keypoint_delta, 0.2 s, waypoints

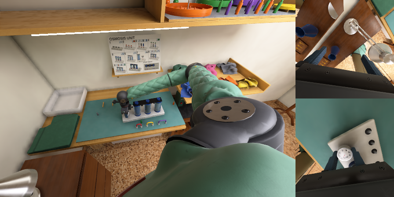R -171 769 548, 1 100 0, 1 0 100, 42. L -641 326 -115, 0 100 0, 73 0 68, 110. Base. Head -43 46. Camera 840, 0 73 69, 100 0 0

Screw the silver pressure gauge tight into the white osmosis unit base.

R500499501461501502538501497 L501500500499500500498499500 B500500500 E505498
